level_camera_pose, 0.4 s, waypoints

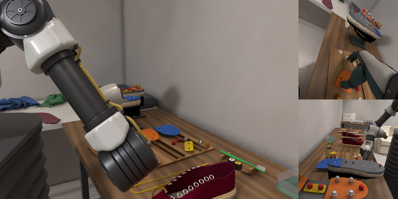R -145 368 850, 0 100 0, -6 0 100, 75, tips 15 2 124, 24 92 125, 6 92 125, -10 40 66, -22 39 60. Base. Camera 418, 0 24 97, 100 1 0
R464592463500600500494500600075t500500500i500500500m500500500r500500500l500500500 B500500500

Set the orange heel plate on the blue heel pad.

R467590461
